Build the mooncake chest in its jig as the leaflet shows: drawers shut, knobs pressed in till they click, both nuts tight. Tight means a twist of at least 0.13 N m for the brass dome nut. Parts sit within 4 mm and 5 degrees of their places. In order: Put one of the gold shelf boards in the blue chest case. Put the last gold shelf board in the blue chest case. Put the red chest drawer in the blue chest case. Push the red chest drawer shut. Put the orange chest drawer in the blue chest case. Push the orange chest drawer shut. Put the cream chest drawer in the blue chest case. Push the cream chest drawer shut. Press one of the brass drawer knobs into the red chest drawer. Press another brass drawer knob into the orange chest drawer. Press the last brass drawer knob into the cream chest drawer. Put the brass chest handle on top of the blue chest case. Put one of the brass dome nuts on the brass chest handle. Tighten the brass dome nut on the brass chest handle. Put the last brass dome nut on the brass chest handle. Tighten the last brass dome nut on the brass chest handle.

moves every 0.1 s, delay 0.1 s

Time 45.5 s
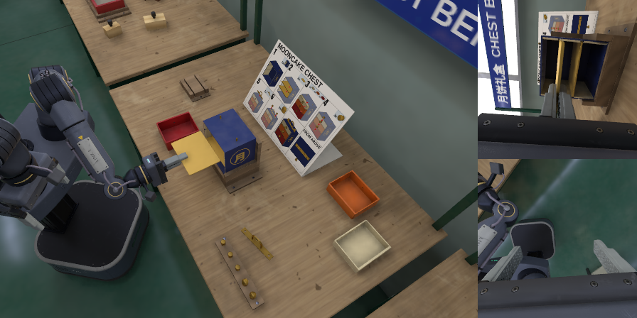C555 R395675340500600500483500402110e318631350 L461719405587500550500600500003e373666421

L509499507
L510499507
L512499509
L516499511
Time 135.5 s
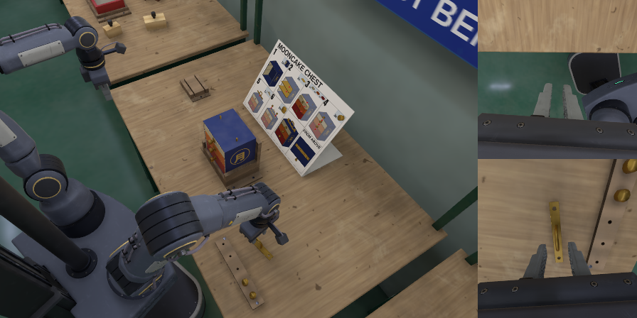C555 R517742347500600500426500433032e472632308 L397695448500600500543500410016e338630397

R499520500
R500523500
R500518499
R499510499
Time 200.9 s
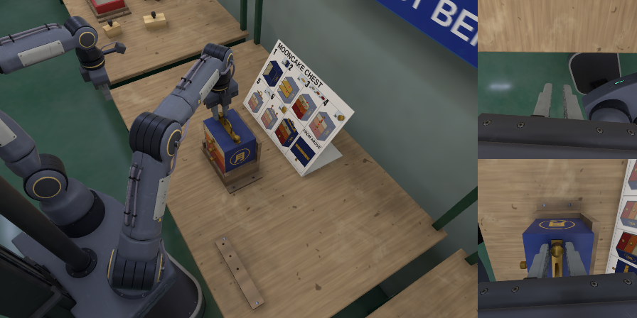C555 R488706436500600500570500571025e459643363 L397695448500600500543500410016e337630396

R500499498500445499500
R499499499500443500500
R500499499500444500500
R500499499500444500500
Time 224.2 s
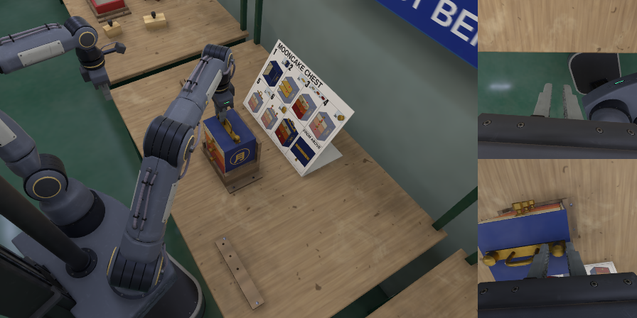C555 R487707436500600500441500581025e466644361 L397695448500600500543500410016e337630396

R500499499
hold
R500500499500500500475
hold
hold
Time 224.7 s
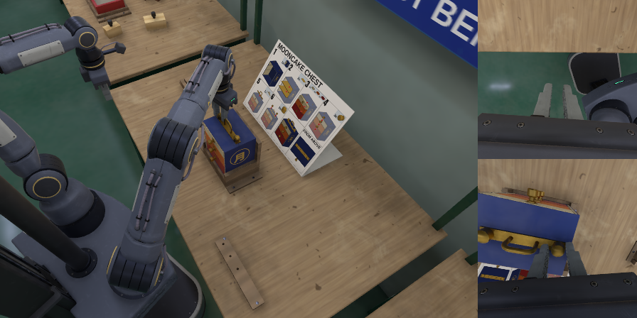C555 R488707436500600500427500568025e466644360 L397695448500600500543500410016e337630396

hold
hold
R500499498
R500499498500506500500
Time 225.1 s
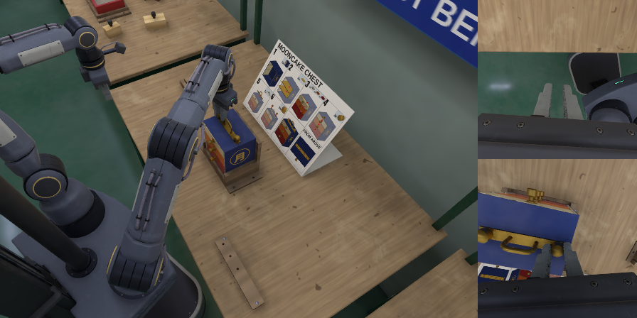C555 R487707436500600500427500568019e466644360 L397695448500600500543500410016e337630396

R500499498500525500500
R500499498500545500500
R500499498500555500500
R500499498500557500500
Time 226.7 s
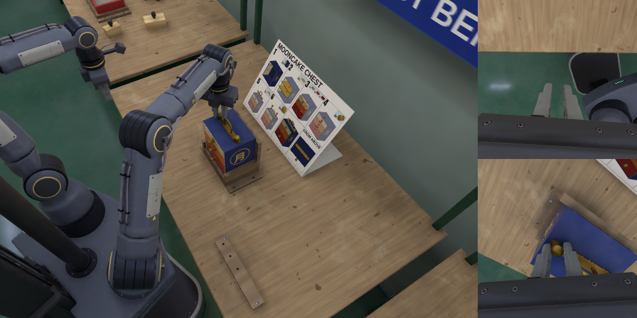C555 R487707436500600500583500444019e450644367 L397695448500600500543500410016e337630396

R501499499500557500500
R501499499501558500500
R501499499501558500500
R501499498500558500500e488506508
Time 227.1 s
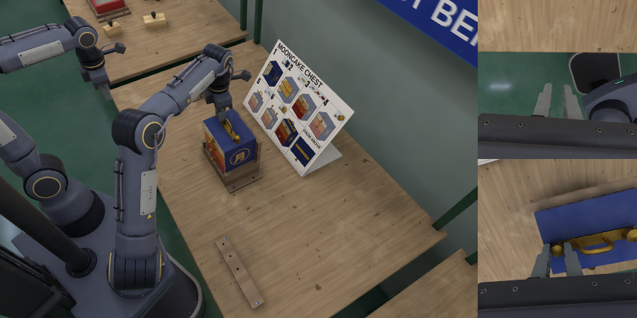C555 R487707436500600500517500401019e446645369 L397695448500600500543500410016e337630396

R501499498500558500500
R501499498500558500500
R501499498500558500500
R500499498500559500500
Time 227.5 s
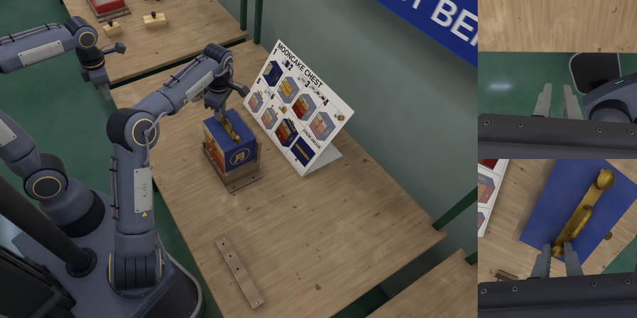C555 R488707436500600500440500420019e441648372 L397695448500600500543500410016e337630396

R500499499500558500500e489509509
R500499499500552500500
R500499499500533500500
R500499499500514500500
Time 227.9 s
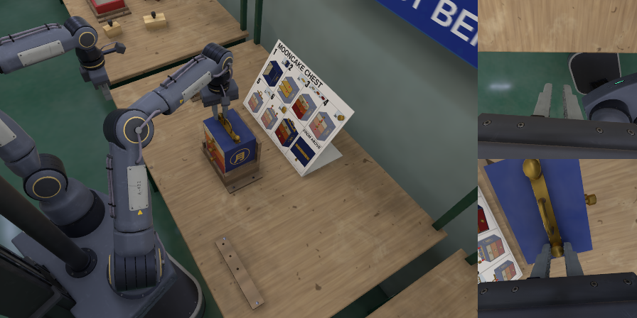C555 R487707436500600500403500475019e438650375 L396695448500600500543500410016e337629396

hold
hold
R500499498501509500500
R500499498501516500500
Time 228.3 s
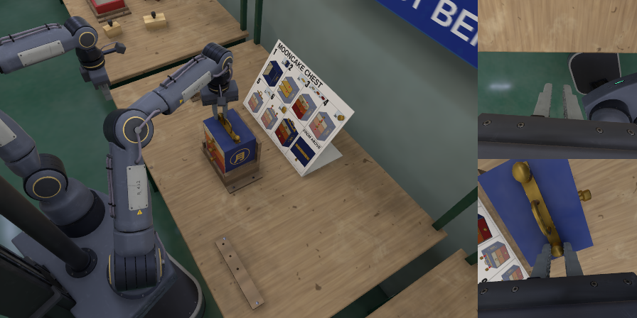C555 R487707436500600500402500481019e438650375 L397695448500600500543500410016e337629396

R500499498500513500500
hold
R500499499500501500500
hold
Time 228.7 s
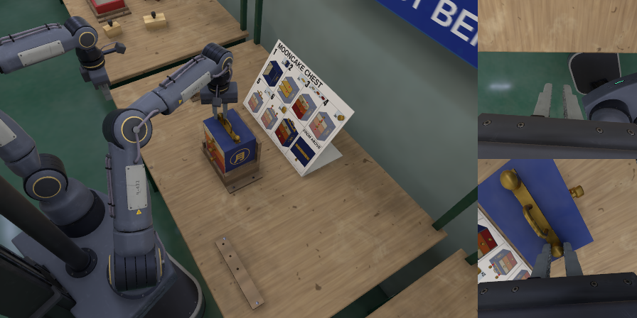C555 R487707436500600500400500493018e437651376 L397695448500600500543500410016e337629396

R500499499500502500500
R500499499500509500500
R500499499500515500500
R500499498500512500500
R500499498500506500500
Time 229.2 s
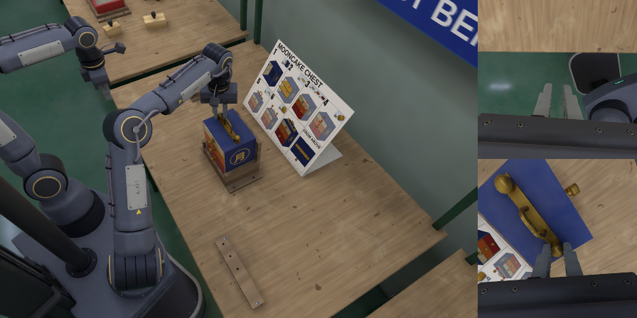C555 R487707436500600500400500506018e437651376 L397695448500600500543500410016e337630396

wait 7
R500499498500500500514
R500499498500500500507
hold
hold
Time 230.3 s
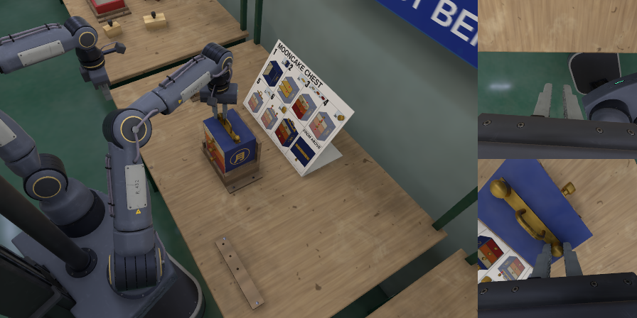C555 R487707436500600500400500508018e437651376 L397695448500600500543500410016e337630396

hold
hold
R500493498
R500480498
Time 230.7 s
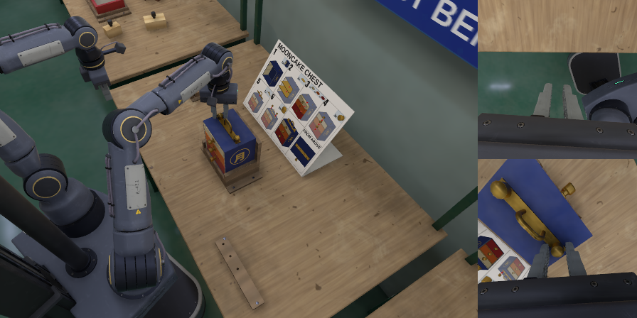C555 R487706436500600500400500509025e437651376 L397695448500600500543500410016e337630396

R500466497501500500535
R500458496
R497458486
R493466468e489482479
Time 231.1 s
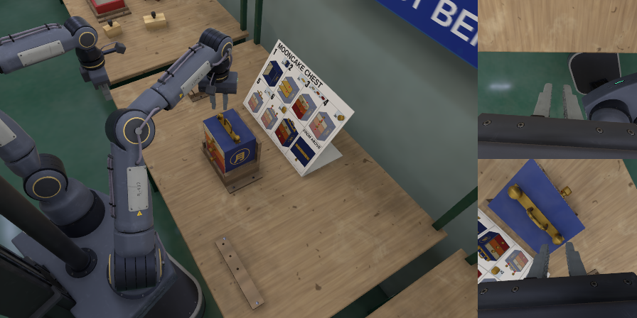C555 R487691434500600501400500509032e440648373 L397695448500600500543500410016e337629396

R490475452e475475468
R488484444e471472460
R488489442
R488492440499500500500
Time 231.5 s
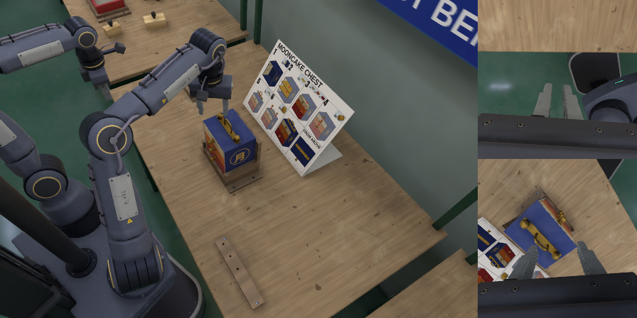C555 R482683413500600501400500509060e429637357 L396695448500600500543500410016e337630396

R491494453
R496497474
hold
hold
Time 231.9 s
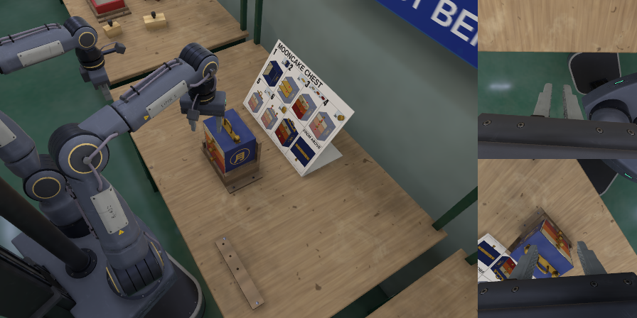C555 R480682402500600501400500509060e424632347 L397695448500600500543500410016e338630397

hold
R499499498
hold
hold
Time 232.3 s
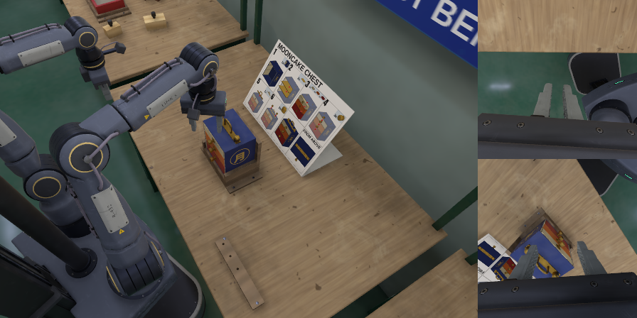C555 R480682402500600500400500509060e424632347 L397695448500600500543500410016e338630397

hold
hold
hold
hold
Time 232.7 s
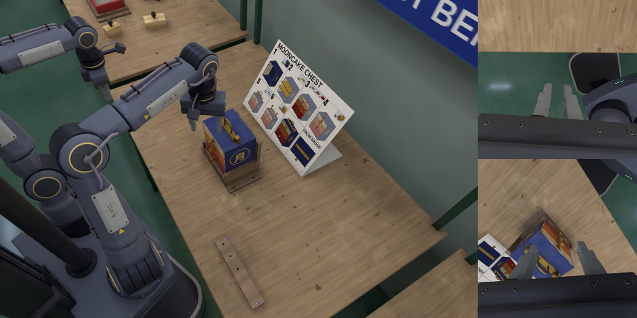C555 R480682402500600500400500509060e424632347 L397695448500600500543500410016e338630397

hold
hold
hold
hold
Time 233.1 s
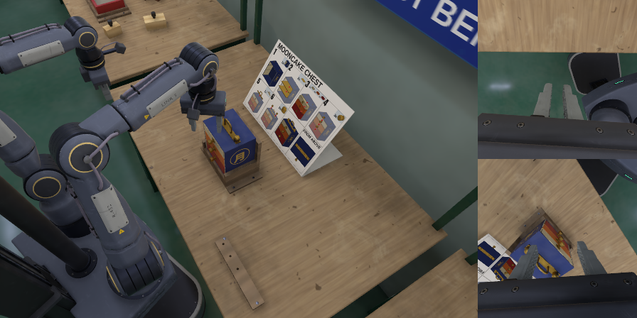C555 R480682402500600500400500509060e424632347 L397695448500600500543500410016e338630397

done
